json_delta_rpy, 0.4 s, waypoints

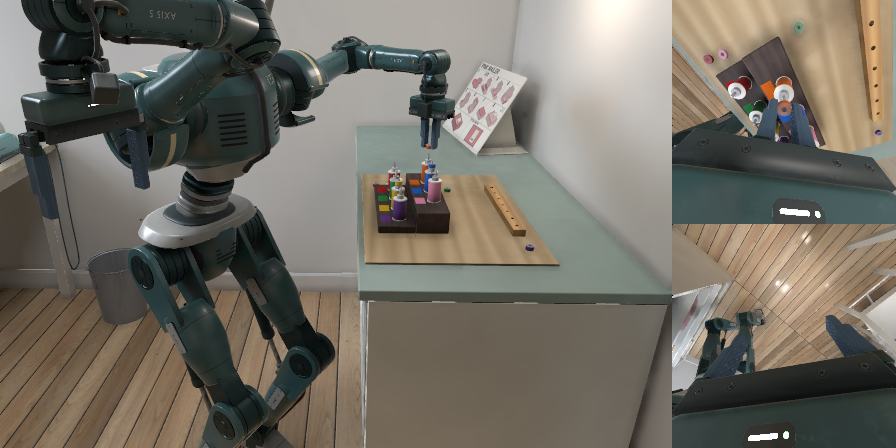R 340 -486 338, 0 0 -100, 0 -100 0, 110. L 290 487 170, 0 0 -100, 100 -10 0, 19. Base. Camera 934 -822 568, -54 74 -40, 81 59 0

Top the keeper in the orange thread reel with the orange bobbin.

{"left": {"position": {"x": -0.1, "y": -0.2, "z": -10.0}, "grip": 0.13}, "base": {"forward": -0.5, "left": -0.1, "turn_left": 0.1}}
